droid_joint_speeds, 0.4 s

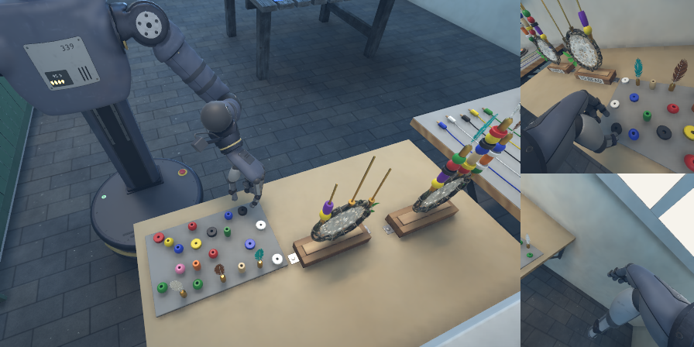R joints 99 51 -67 108 -107 95 -127, 540 -220 1035, 0 0 -100, 100 0 0, 96, tips 15 -12 123, 21 106 124, 4 106 125, -13 107 122, -28 104 102. L joints 16 33 -7 120 15 -93 66, 536 310 776, 22 -25 -94, -74 -68 0, 21, tips 15 -22 124, 15 -72 126, 6 -43 74, -10 -40 66, -21 -39 59. Torso joints 550. Base. Camera 907 179 1362, -57 27 -77, 41 91 2

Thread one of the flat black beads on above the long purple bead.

[0.00, 0.00, 0.00, 0.00, 0.00, 0.00, 0.00, 0.00, 0.000, 0.000, 0.000, 0.000, 0.000, 0.000, 0.000, 0.000, 0.000, 0.000, 0.000, 0.000, 0.000, 0.000, 0.000, -0.12, -0.01, -0.07, -0.11, -0.08, 0.24, 0.04, 0.78, 0.000, 0.000, 0.000, 0.000, 0.000, 0.000, 0.000, 0.000, 0.000, 0.000, 0.000, 0.000, 0.000, 0.000, 0.000, 0.000, 0.000, 0.000, 0.000]
